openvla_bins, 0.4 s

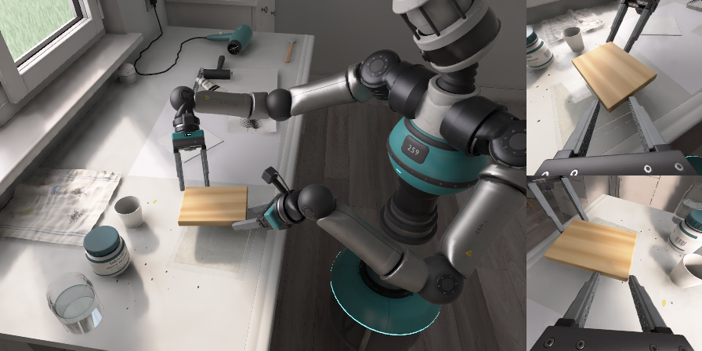R -176 24 1016, 15 98 -11, -98 13 -14, 51. L -41 99 927, -63 21 75, 55 -56 62, 51. Camera 756, 0 -74 -67

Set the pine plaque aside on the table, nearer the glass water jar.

131 169 82 128 134 136 158 128 173 79 127 135 135 159
